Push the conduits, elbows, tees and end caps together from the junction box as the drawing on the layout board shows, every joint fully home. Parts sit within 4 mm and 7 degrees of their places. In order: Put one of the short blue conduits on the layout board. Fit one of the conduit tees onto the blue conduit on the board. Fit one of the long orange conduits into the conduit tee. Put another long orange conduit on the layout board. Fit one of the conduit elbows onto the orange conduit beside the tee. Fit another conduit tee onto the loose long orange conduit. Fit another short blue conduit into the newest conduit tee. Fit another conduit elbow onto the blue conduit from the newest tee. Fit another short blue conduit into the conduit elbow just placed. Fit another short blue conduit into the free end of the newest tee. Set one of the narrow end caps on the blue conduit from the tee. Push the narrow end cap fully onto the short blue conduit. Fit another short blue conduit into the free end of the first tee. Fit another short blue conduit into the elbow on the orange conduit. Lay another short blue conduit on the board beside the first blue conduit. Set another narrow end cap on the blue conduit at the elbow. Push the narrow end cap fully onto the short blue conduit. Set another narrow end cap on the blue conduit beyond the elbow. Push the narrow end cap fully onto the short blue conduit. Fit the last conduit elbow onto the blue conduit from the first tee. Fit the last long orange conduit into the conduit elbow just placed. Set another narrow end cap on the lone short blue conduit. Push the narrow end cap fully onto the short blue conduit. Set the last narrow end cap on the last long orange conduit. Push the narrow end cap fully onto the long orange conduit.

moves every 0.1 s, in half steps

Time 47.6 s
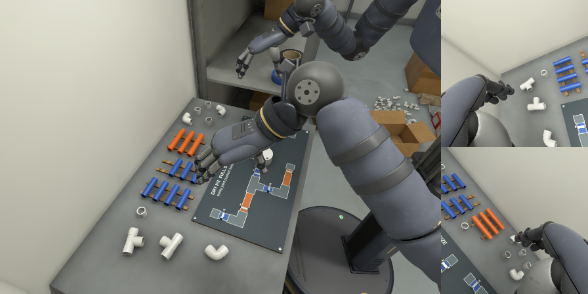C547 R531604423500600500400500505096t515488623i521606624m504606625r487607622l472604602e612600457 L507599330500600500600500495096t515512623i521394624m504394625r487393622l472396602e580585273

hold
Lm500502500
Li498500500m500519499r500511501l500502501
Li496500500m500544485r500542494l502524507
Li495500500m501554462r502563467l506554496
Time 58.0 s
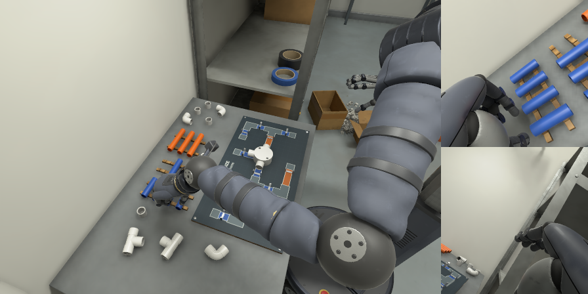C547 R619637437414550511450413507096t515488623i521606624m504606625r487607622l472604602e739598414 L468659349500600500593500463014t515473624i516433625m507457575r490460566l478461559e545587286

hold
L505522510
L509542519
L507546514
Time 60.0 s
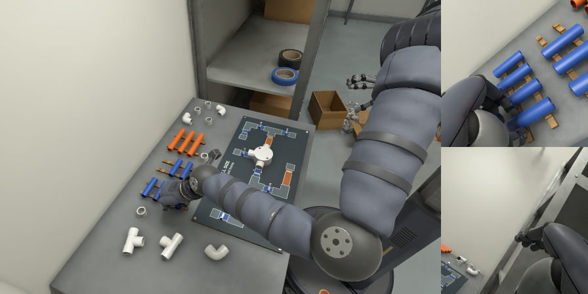C547 R619637437414550511450413507096t515488623i521606624m504606625r487607622l472604602e739598414 L469670352500600500593500463004t515466623i515436625m507456571r490460563l479461557e546594290

Lm500500497r500500497l501500498
Lm500500497r500500497l500500498
Lm500500497r500500497l500500498
L500492500
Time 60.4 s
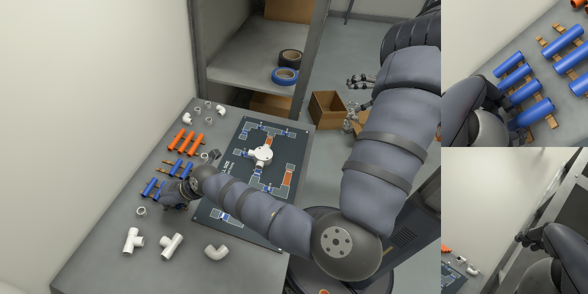C547 R619637437414550511450413507096t515488623i521606624m504606625r487607622l472604602e739598414 L469670352500600500593500463004t515466624i515436625m507456567r490460560l479461554e546594290

L500480500m500500497r500499497l500499498
L508460503
L522440505m500500497l500499498
L545438515e520478473
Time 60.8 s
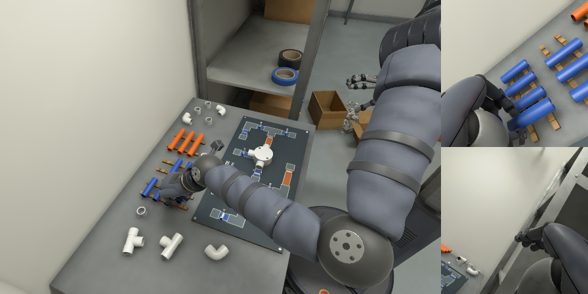C547 R619637437414550511450413507096t515488623i521606624m504606625r487607622l472604602e739598414 L472660352500600500593500463004t515466624i515436625m507456564r490459557l478460552e547591287

L575452525m500499498r500499499l500499499e538494474
L596470530e551512481
L604486533e559522488
L606496535r499498499e559526494
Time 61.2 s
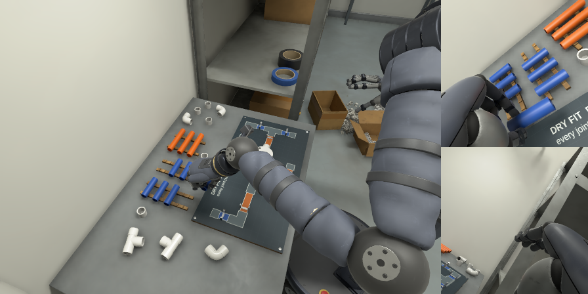C547 R619637437414550511450413507096t515488623i521606624m504606625r487607622l472604602e739598414 L492654359500600500593500463005t515466624i515436625m507455562r490459556l478459551e557592283

L604500535502500498500
L604504535
L606508533
L602520533
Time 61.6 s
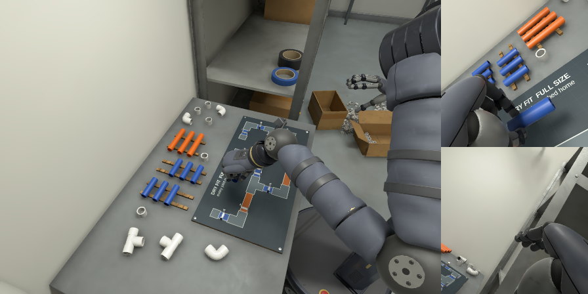C547 R619637437414550511450413507096t515488623i521606624m504606625r487607622l472604602e739598414 L515655366500600501593500464005t515466624i515436625m507455562r490457556l478459551e571599284

L592538530e565534516
L567546522e551526515
L531544510
L506532502
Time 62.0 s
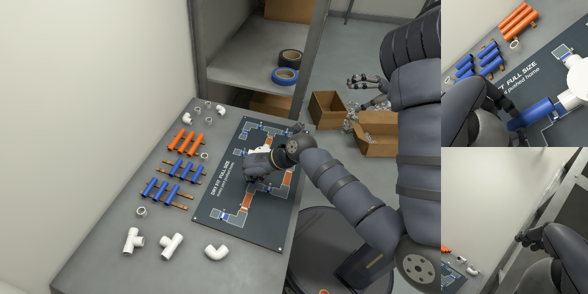C547 R619637437414550511450413507096t515488623i521606624m504606625r487607622l472604602e739598414 L527664370500600501593500463005t515466624i515436625m507455562r490457556l478459551e582605287

hold
hold
L500500500
hold
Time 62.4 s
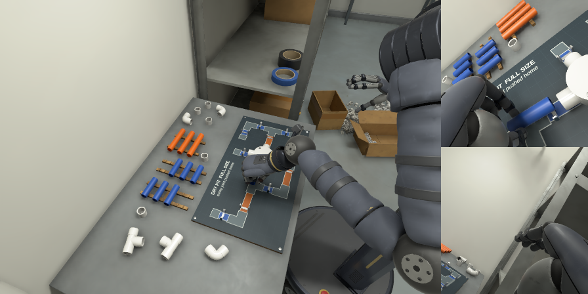C547 R619637437414550511450413507096t515488623i521606624m504606625r487607622l472604602e739598414 L526665370501600501593500463005t515466624i515436625m507455562r490457556l478459551e582605288

L502506502
L504514504
L504518506500498500500
L504514506498498502500
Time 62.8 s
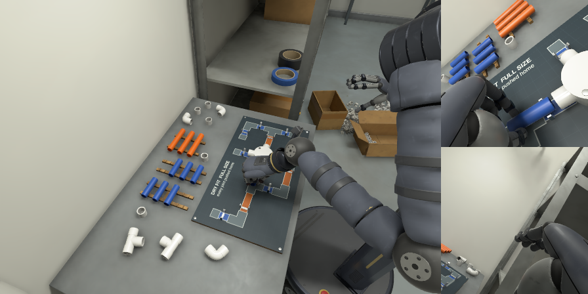C547 R619637437414550511450413507096t515488623i521606624m504606625r487607622l472604602e739598414 L527668371500600501593500464005t515466624i515436625m507455562r490457556l478459551e583607289

L502508506
L502502506
L504500506
L505500510502500498500
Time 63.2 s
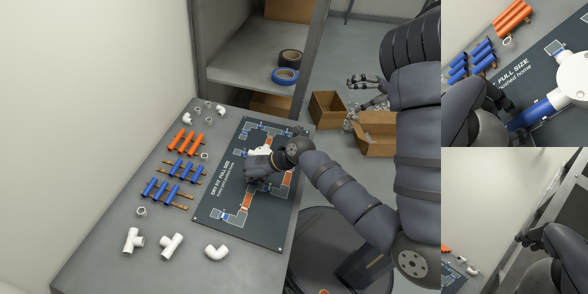C547 R619637437414550511450413507096t515488623i521606624m504606625r487607622l472604602e739598414 L528668373500600500593500464005t515466624i515436625m507455562r490457556l478459551e584608290

L505500510
hold
L500500502
hold
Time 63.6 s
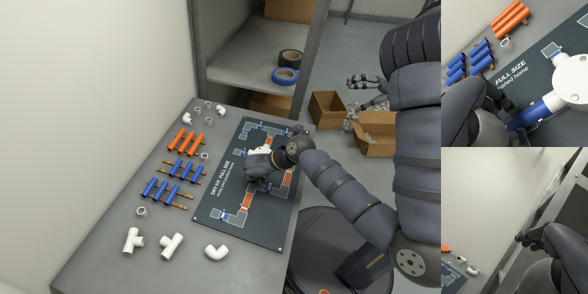C547 R619637437414550511450413507096t515488623i521606624m504606625r487607622l472604602e739598414 L528669374500600501593500464005t515466624i515436625m507455562r490457556l478459551e584609291

hold
L504500506
L507500514502500500500
L507500520
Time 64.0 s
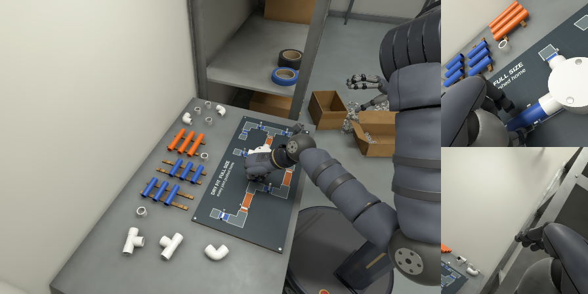C547 R619637437414550511450413507096t515488623i521606624m504606625r487607622l472604602e739598414 L529669376500600502593500464005t515466624i515436625m507455562r490457556l478459551e585610292

L507500518
L505500510
hold
L502498504
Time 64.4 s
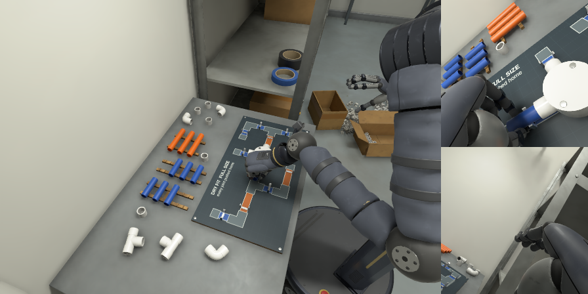C547 R619637436414550511450413507096t515488623i521606624m504606625r487607622l472604602e739598414 L529669377500600502593500464005t514466623i515436625m507455562r490457556l478459551e585612294

hold
Lt502490497i502512497
Lt501497499i501504499
Lt500501500i500499500
Lt500502500i500498500
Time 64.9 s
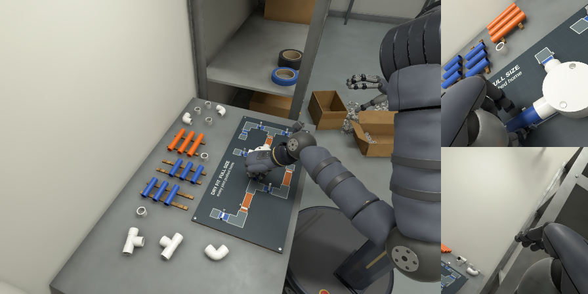C547 R619637436414550511450413507096t515488623i521606624m504606625r487607622l472604602e739598414 L529669378500600502593500464007t514467624i515435625m507455562r490457556l478459551e585612294

Lt501502500i500498500
hold
Lt500502500m500500501
Lt500504500m500501505r500501502l501502503
